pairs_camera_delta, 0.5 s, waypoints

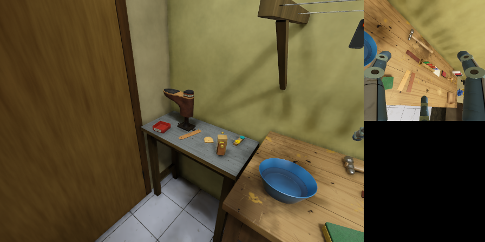R 506 38 359, 74 34 59, 63 -4 -77, 142, tips 0 -82 147, 71 41 147, -71 41 147. Base. Head -9 29. Camera 668, 0 -87 -49

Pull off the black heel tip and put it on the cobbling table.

position x=+0 y=+0 z=+0 rotation rx=+0.0 ry=+0.1 rz=+0.0 | base forward=+46 left=+82 turn_left=-3.3
